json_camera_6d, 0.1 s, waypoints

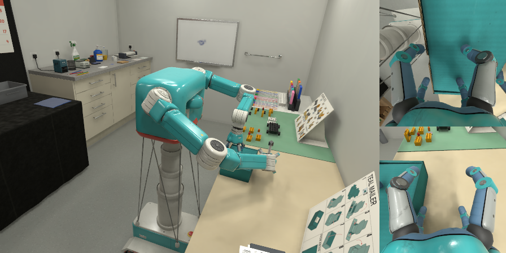R 398 176 1234, 30 10 95, 49 84 -25, 110, tips 0 -62 124, 61 0 124, 0 61 123, -62 0 123. L 228 142 1286, -10 90 43, 93 -7 36, 89, tips 0 51 124, 52 0 124, 0 -52 123, -52 0 123. Base. Camera 1511, 5 -91 -41
{"right": {"position": [0.398, 0.176, 1.234], "rotation": [0.817, -0.540, -0.201, 0.490, 0.835, -0.249], "gripper": 0.110, "thumb": [0.000, -0.062, 0.124], "index": [0.061, 0.000, 0.124], "middle": [0.000, 0.061, 0.123], "ring": [-0.062, 0.000, 0.123]}, "left": {"position": [0.228, 0.142, 1.286], "rotation": [-0.354, -0.440, 0.826, 0.930, -0.069, 0.361], "gripper": 0.089, "thumb": [0.000, 0.051, 0.124], "index": [0.052, 0.000, 0.124], "middle": [0.000, -0.052, 0.123], "ring": [-0.052, 0.000, 0.123]}, "base": [0.000, 0.000, 0.000]}

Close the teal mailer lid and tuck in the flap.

{"right": {"position": [0.397, 0.176, 1.234], "rotation": [0.817, -0.540, -0.201, 0.490, 0.835, -0.249], "gripper": 0.110, "thumb": [0.000, -0.062, 0.124], "index": [0.061, 0.000, 0.124], "middle": [0.000, 0.061, 0.123], "ring": [-0.062, 0.000, 0.123]}, "left": {"position": [0.228, 0.142, 1.287], "rotation": [-0.352, -0.449, 0.821, 0.930, -0.068, 0.361], "gripper": 0.090, "thumb": [0.000, 0.051, 0.124], "index": [0.052, 0.000, 0.124], "middle": [0.000, -0.052, 0.123], "ring": [-0.049, 0.000, 0.124]}, "base": [0.000, 0.000, 0.000]}
